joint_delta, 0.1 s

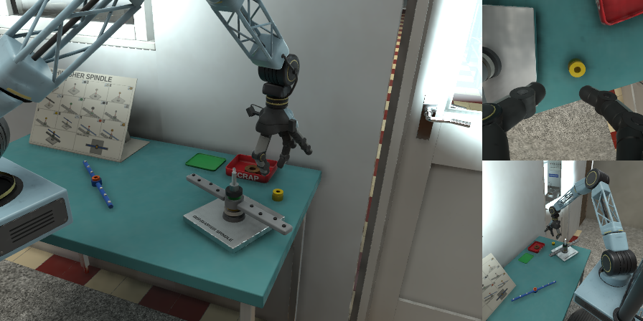R joints 42 44 29 96 -27 47 8, 718 -259 128, 0 1 -100, 99 -17 0, 42, tips 0 -34 176, 30 125 157, 0 32 178, -30 124 157. Torso joints 520. Camera -197 -794 669, 73 52 -45, 58 -81 1

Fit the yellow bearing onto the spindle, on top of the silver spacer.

R483538488467487490506501t500500500i500500500m500500500r500500500
